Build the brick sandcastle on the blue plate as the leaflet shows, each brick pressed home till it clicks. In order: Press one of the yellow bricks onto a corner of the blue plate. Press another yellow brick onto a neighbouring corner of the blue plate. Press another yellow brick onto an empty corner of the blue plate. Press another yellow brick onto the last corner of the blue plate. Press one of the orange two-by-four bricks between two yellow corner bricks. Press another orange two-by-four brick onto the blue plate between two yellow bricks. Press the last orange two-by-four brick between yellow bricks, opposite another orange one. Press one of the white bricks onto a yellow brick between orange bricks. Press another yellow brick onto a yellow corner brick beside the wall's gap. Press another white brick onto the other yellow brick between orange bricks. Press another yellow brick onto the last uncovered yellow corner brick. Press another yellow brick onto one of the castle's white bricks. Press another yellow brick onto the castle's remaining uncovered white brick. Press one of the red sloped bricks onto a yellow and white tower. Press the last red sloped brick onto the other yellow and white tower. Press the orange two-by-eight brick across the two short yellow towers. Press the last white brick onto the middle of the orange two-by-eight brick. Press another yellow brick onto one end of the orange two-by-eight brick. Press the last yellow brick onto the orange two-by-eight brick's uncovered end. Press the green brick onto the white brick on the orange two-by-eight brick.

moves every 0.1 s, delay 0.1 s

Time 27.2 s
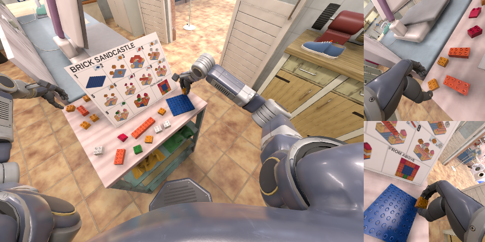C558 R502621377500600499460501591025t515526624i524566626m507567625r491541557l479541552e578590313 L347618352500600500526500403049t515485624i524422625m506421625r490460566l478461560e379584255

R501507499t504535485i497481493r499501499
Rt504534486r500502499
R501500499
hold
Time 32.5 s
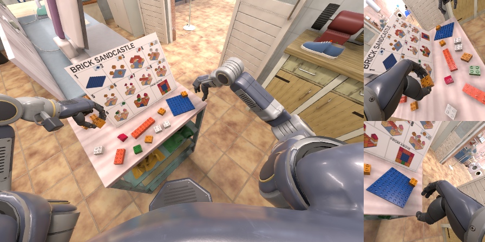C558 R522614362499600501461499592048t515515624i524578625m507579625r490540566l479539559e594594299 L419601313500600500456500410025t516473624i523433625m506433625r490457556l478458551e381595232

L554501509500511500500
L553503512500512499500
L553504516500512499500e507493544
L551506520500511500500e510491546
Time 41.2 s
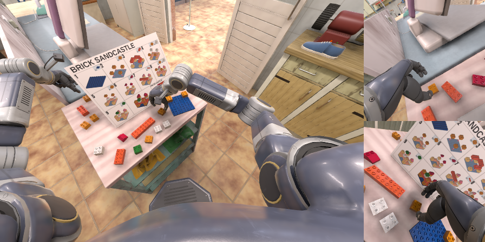C558 R471619348500600500414500551048t515515624i524579625m507579625r490540566l479539559e567591317 L360613371518597517566501425048t515485624i523422625m506422625r490459566l479460559e382580266

L501515499500496500500
L501507499
L501501499500500500500
hold
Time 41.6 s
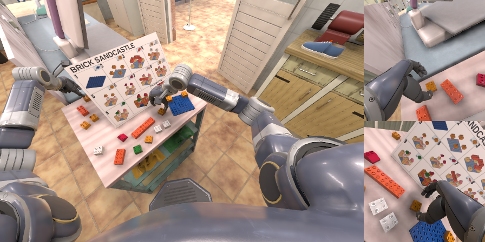C558 R471619348500600500414500551048t515515624i524579625m507579625r490540566l479539559e567591317 L360619371518597518570500428048t515485624i523422625m506422625r490459566l479460559e383584266

hold
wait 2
R502499499 L503498499
hold
hold
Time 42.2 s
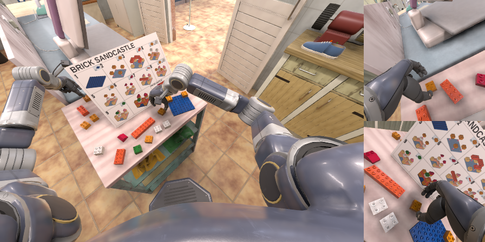C558 R471619348500600500414500551048t515515624i524579625m507579625r490540566l479539559e567591317 L360619371518597517569500428048t515485624i523422625m506422625r490459566l479460559e383584266

L502499499
R501500500
R501501500
R502507499
R502515498t500502500i500497500m500497500e503505496
R502520499t500506500i499497500
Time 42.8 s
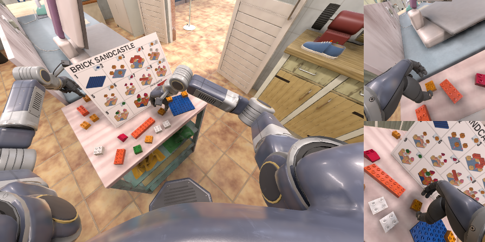C558 R472622348500600500414500551048t515515624i524578625m507579625r490540566l479539559e567592316 L361619371518597517569500428048t515485624i523422625m506422625r490459566l479460559e383584266

R501519499t500502500m500498500 L501499499
R501514499t500509500i500491500m500491500
R501508499t500510500i500488500m500488500
Rt500510500i500488500m500488500
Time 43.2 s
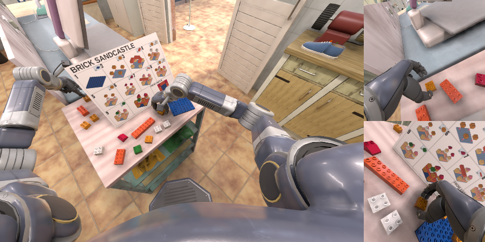C558 R472629348500600500414500551035t515522624i524572626m507572625r490540566l479539559e568595314 L360619371518597517569500428048t515485624i523422625m506422625r490459566l479460559e383584266

R501501499i500497500m500498500
Rt501513497i499494498m499495498r500500499l500500499
Rt503529489i498487495m499488494r500500497l501500497
Rt505540482i497480492m499481491
R501499500t505538483r500500497l501501497
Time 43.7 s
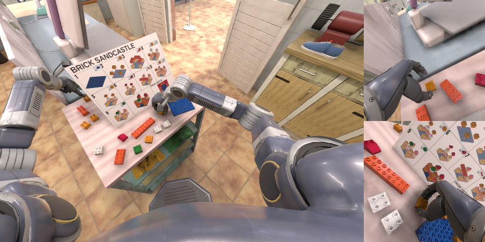C558 R472630348500600500414500551026t515526624i524567625m506567625r490540565l479539558e568596314 L360619371518597517569500428048t515485624i523422625m506422625r490459566l479460559e383584266

R501493500t505539482i497478492m499480491r500500497l501501497
R503485500r500500497
R513478501500506500500r500500497l500500498
R526475504500513500500
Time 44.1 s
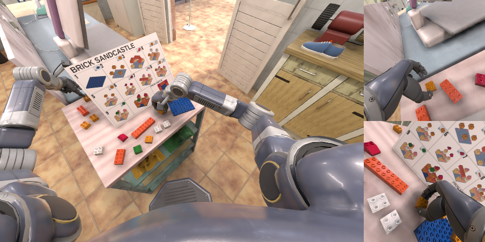C558 R472627348500600500414500551025t515527624i523567625m506567625r490540561l479540555e568594315 L360619371518597517569500428048t515485624i523422625m506422625r490459566l479460559e384584266

R536480506500517501500r500501497l500500498e522496495
R543487508500518501500e526499490
R546493508499518500500e525502486
R547496508499519499500r499501498l500501499e523504484
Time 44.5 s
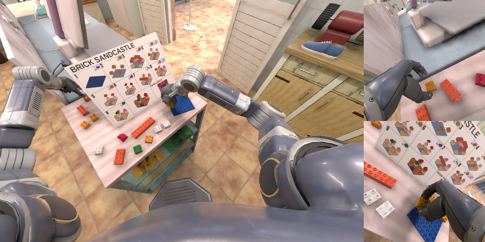C558 R486618351499600500428499569025t515527624i522567625m506567625r491541558l479540552e577593312 L360619371518597517569500428048t515485624i523422625m506422625r490459566l479460559e383584266

R546500508500519499500e522506483
R544504508500518500500e520508481
R535510506500515500500t504539482r500502499l500501499e515509482
R524515504500511499500
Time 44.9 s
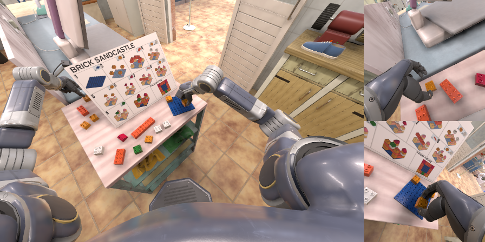C558 R506618355499600500450500587025t515527624i522567625m506567625r490541556l479541551e587596304 L360619371518597517569500428048t515485624i523422625m506422625r490459566l479460559e383584266

R513515502500506499500
R504512500
R501507499
hold
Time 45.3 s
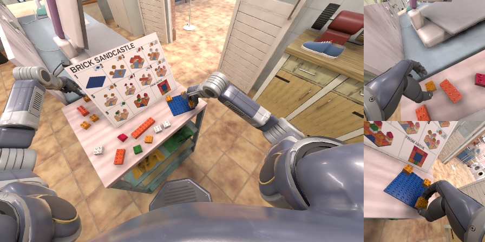C558 R512625356500600500460500592025t515527624i522567625m506567625r490543556l478542551e589600299 L360619371518597517569500428048t515485624i523422625m506422625r490459566l479460559e383584266

hold
hold
R498501499 L501508498
R497503500 L501518498t500498500i500502500m500503500
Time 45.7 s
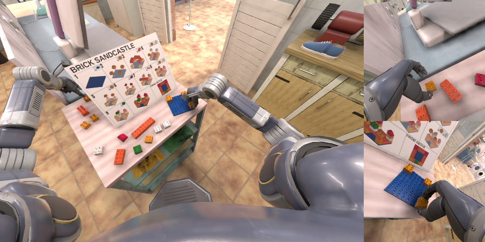C558 R512625356500600500460500592025t515527624i522567625m506567625r490543556l478542551e589600299 L360619371518597517569500428048t515485624i523422625m506422625r490459566l479460559e383584266

R498505501500500501500 L501522498t500494500i500503500r500500499e503508499
R501505502 L501519499t500497500m500503500r500501500e502505500
R502503499 L501513499t500490500i500510500m500510500
R501502496 L501507499t500489500i500512500m500512500
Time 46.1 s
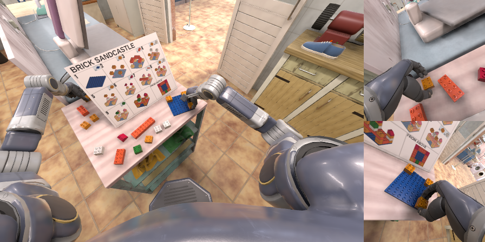C558 R511627357499600500460500591025t515527624i522567625m506567625r490543556l478542551e589601298 L361628370518597517569500428041t515481624i523425625m506425625r490460566l479460559e384587265

R501501499 Lt500489500i500512500m500512500
R501502503 L501500499t500494498i500503499m500503498r500499499
R501505502 Lt502478492i499509496m500509495r500499498l500500498
R501509499 Lt504463484i498516494m499515492r500500497
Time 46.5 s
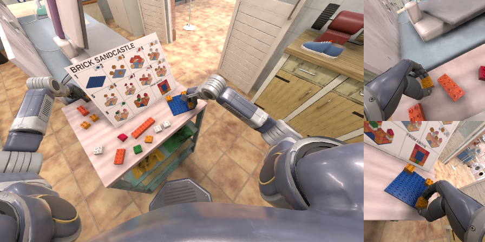C558 R511627358499600500460500592025t515527624i522567625m506567625r490543556l478542551e589601299 L361629371518597517569500428028t515476625i524433626m506433625r490460566l479460559e385588265

R501512498 Lt504461483i498518494m499518492r500500497l501500497
R501514498 L501498500t504462483i497520493m499520492r500500497
L501492500i497521493r500500497l501500498
R502513498 L501485501r500500497l500500498
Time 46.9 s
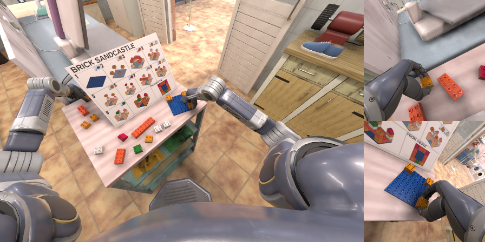C557 R511629358499600501460498592025t514527624i522567625m506567624r490543556l478542551e589602298 L361629371518597517569500428025t515473624i523432625m507432625r490460562l479460556e385588266

L501476501l500500498
L501472501r500499497l500500498
L501484500
L501499500r500499498l500499498
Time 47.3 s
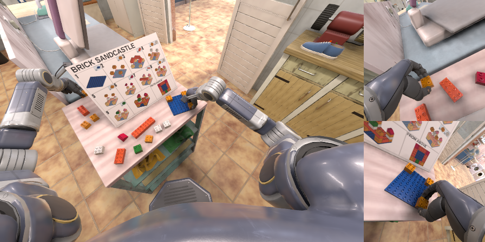C557 R511628358499600501460498592025t514527624i522567625m506567624r490543556l478542551e589602298 L360619371518597518569500428025t515473624i524433625m507433625r490460559l479460553e384585267

L501505500
Lr500499498
hold
Lt505462483l500499499
Lr499499499
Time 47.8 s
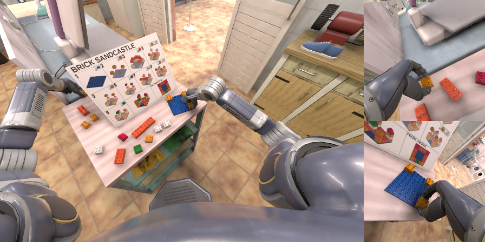C557 R511628358499600501460498592025t514527624i522567625m506567624r490543556l478542551e589602298 L361621371518597517569500428025t515473624i524433625m507433625r490458556l478459551e384585267

hold
L501499501
L501500502
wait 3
R501507499499500500500t502521494i500489497m500490497 L500498493500501500500
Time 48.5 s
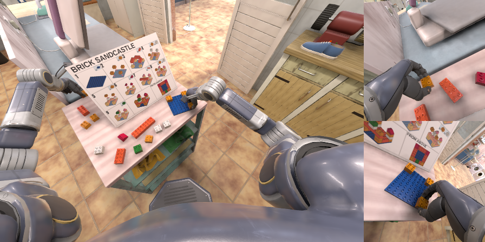C557 R511628358499600501460498592025t514527624i522567625m506567624r490543556l478542551e589602298 L361621371518597517569500428025t516473624i524433625m507433625r490458556l478458551e384585267

R502502499500500500500t500499500i500499500m500499500 L499496483
R502502499t500499500i500502500m500501500 L499493469500502500500e490506471
R501502498t500498500i499503500m500503500 L502491457500503500500e490509461
R501501498t500498500i499504500m500504500 L507490450500503500500e493513457
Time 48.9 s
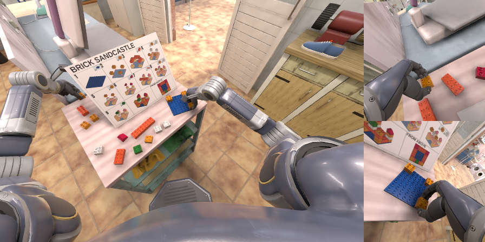C558 R511628358498600501460498592028t515524624i523568625m506568625r490543556l478542551e589602297 L360619364518597517568500427025t516473624i524433625m507433625r490458556l478458551e381587259

R501499498t500492500i500508500m500508500r500499502l500499501 L514490449500503500500e497514457
R501492499t500493500i501509500m500508500r500497503l501498505 L521492451499503500500e501514460
R502484499t500495500i501506500m500504500r500498506l500499504 L527493454499503499500e505514463
R509475493t500499500i501501500r500499504l501498504 L533493457499503499500e507514467
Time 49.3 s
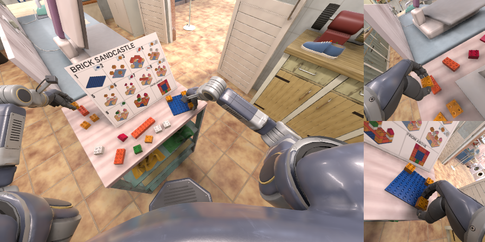C558 R511627357499600501460498592042t515518624i522576625m506575625r490542557l478541552e589602298 L365615343518597517565501424025t516473624i524433625m507433625r490458556l478458551e380593240

R518469485t500498500i501501500m500502500l500499504e515488498 L537494460500504500500e509514471
R530475476r500500502l501499504e522494484 L541494464500504500500e510513476
R537486470r500500502e525502470 L544495468499503499500e510511481
R534494472r500500502 L547496472499503499500e510510486
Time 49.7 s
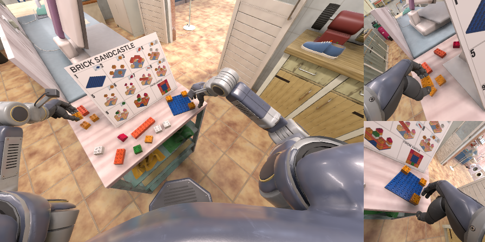C558 R519616352499600502460498592047t515516624i524578625m507578625r490541562l478539558e595598295 L381613326519597516561501421025t516473624i524433625m507433625r490458556l478458551e384599226

R528497477r500500502l500500501 L549498476499504500500e510510491
R519498484r500500502 L550499479499504500500e508509496
R511499490r500500502 L550499482500503499500e506508502
R506500495 L551499485500503499500e504506509
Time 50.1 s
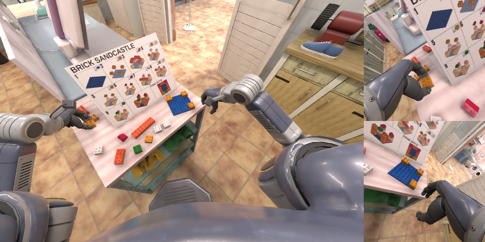C558 R530614342498600502460498592048t515515624i524578625m507579625r490541565l479539559e602601283 L401612316519597515558501418025t516473624i524433625m507433625r490458556l478458551e388604222

L552499488499503500500e501505517
L553500491499503500500e500503527
R500500500 L553501495500503499500e500503536
L554502498500504499500e501502546
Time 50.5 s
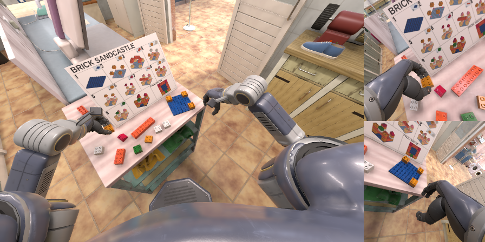C558 R532614341499600501460498592048t515515624i524578625m507579625r490541566l479539560e603601281 L424612311520597514554501416025t516473624i524433625m507433625r490458556l478458551e389607228

L553503501500504500500e506500554
L553503505500503500500e513500561
L553503508500503500500e521500562
L552504513500503500500e527498558
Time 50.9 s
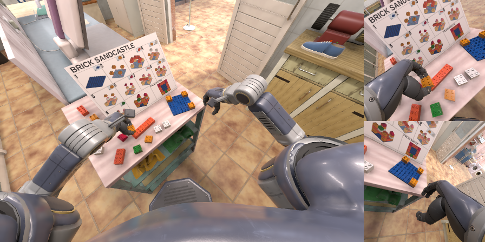C558 R532614341499600501460498592048t515515624i524578625m507579625r490541566l479539560e603601281 L447613311521597513550501413025t516473624i524433625m507433625r490458556l478458551e392607251

L550505517500503499500e531497551
L548506522500504499500e531495544
L545506527500504500500e531494539
L540507532500503500500e528492532
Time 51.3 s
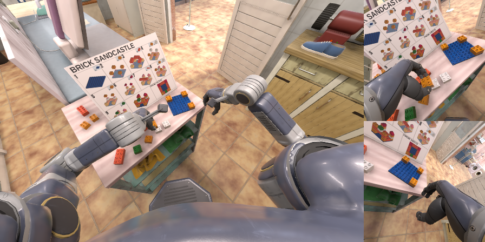C558 R532614341499600501460498592048t515515624i524578625m507579625r490541566l479539560e602601281 L468615319522597511546500411025t516473624i524433625m507433625r490458556l478458551e404605274

L535508536500503499500e524491526
L529508541501504499500e519491520
L523508542e516491517
L515509537501503500500
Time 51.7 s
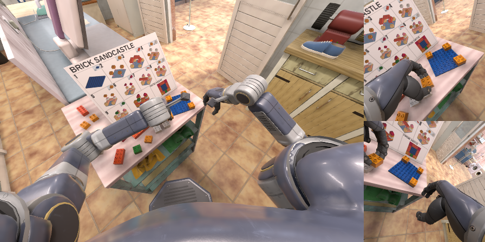C558 R532614341498600501460498592048t515515624i524578625m507579625r490541566l479539560e602601281 L484618335522597510542500409025t516473624i524433625m507433625r490458556l478458551e415601286

L508510528
L502511515
L499510504
L499506499
